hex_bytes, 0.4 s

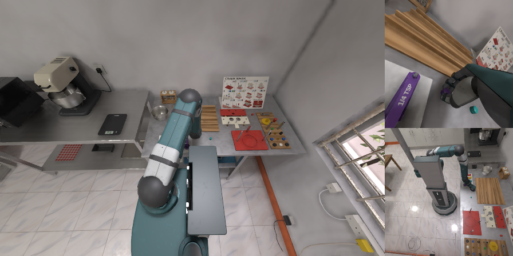R 41 905 591, 0 100 0, 34 0 94, 9, tips 16 36 123, 24 61 126, 5 59 125. Base. Head -90 53. Camera 922, 0 80 60, 100 0 0

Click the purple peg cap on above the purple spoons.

8018017BA800800800FFF7F580580E7FD7F37F6800800800800800800800800
